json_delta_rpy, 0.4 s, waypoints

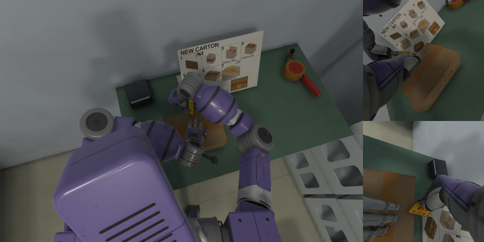R 536 -55 183, 0 -41 -91, 34 86 -38, 0, tips 15 44 123, 17 52 125, 6 45 63, -10 43 56. L 371 -93 161, -10 2 -99, -98 18 10, 30, tips 56 -104 74, 27 -143 97, 4 -153 102, -18 -145 97. Base. Camera 167 -29 987, 35 -1 -94, -3 -100 0

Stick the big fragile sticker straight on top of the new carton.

{"right": {"position": {"x": -1.0, "y": -2.0, "z": 1.0}, "rotation": {"roll": 0.0, "pitch": -0.1, "yaw": 0.2}, "thumb": {"thumb_x": 10.6, "thumb_y": 25.1, "thumb_z": -12.1}, "index": {"index_x": 5.2, "index_y": -23.1, "index_z": -12.0}, "middle": {"middle_x": 0.0, "middle_y": 0.0, "middle_z": -0.1}, "ring": {"ring_x": 0.0, "ring_y": 0.0, "ring_z": -0.1}}, "left": {"position": {"x": 0.2, "y": -0.4, "z": -1.1}, "rotation": {"roll": 0.0, "pitch": 0.1, "yaw": -0.1}, "thumb": {"thumb_x": 0.4, "thumb_y": 0.3, "thumb_z": 0.0}, "index": {"index_x": -0.9, "index_y": 0.1, "index_z": -0.8}, "middle": {"middle_x": -0.3, "middle_y": 0.7, "middle_z": 0.4}, "ring": {"ring_x": 0.0, "ring_y": 0.0, "ring_z": 0.4}}, "base": {"forward": 0.2, "left": 0.0, "turn_left": 0.0}}
